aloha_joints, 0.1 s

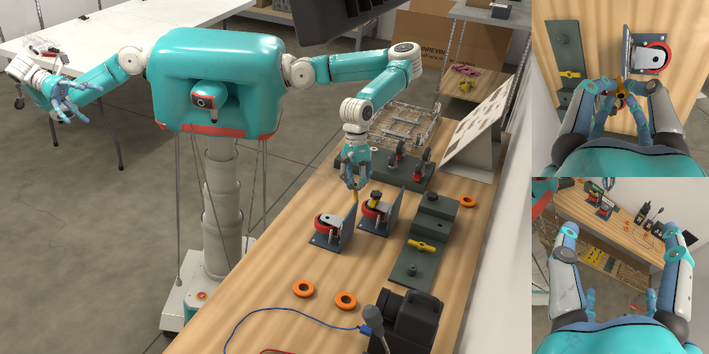R joints 11 54 30 118 -55 88 -109, 342 -319 349, 21 92 -33, 91 -31 -29, 126, tips 0 -73 123, 72 0 123, 0 72 123, -72 0 123. L joints 16 106 -19 125 -93 72 -26, 357 474 192, 21 12 -97, 45 -89 -1, 19, tips 0 15 123, 15 0 122, 0 -17 123, -18 0 123. Torso joints 457. Base. Camera 1575 377 1012, -82 -11 -56, -15 99 3
[0.281, 1.843, -0.338, 2.184, -1.618, 1.252, -0.453, 0.15, 0.000, 0.015, 0.123, 0.015, 0.000, 0.122, 0.000, -0.017, 0.123, -0.018, 0.000, 0.123, 0.198, 0.943, 0.515, 2.063, -0.964, 1.528, -1.895, 1.00, 0.000, -0.073, 0.123, 0.072, 0.000, 0.123, 0.000, 0.072, 0.123, -0.072, 0.000, 0.123, 0.457, 0.000, 0.000, 0.000]

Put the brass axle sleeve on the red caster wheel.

[0.485, 1.570, -0.428, 2.147, -1.641, 1.516, -0.399, 0.03, -0.001, 0.002, 0.116, -0.001, -0.001, 0.113, -0.003, 0.004, 0.111, 0.005, -0.001, 0.110, 0.200, 0.944, 0.515, 2.063, -0.963, 1.528, -1.893, 1.00, 0.000, -0.073, 0.123, 0.072, 0.000, 0.123, 0.000, 0.072, 0.123, -0.072, 0.000, 0.123, 0.457, 0.000, 0.000, 0.000]
